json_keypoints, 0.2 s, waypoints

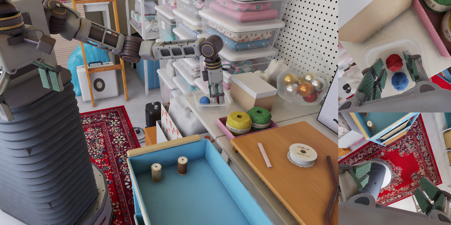R 466 -223 344, 0 0 -100, 0 -100 0, 112. L 692 458 50, 17 9 -98, 47 -88 0, 54. Camera 912 -509 620, -35 75 -56, 91 42 0
{"right": {"points": [466.6, -223.2, 463.7, 466.2, -157.1, 343.8, 466.2, -289.0, 343.6]}, "left": {"points": [672.1, 446.8, 167.7, 709.5, 425.0, 49.9, 675.2, 490.1, 50.0]}}

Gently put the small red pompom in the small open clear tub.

{"right": {"points": [466.5, -222.9, 463.9, 466.3, -156.8, 344.0, 466.3, -288.8, 343.9]}, "left": {"points": [671.1, 447.6, 207.7, 708.7, 425.9, 89.9, 674.4, 491.0, 90.0]}}
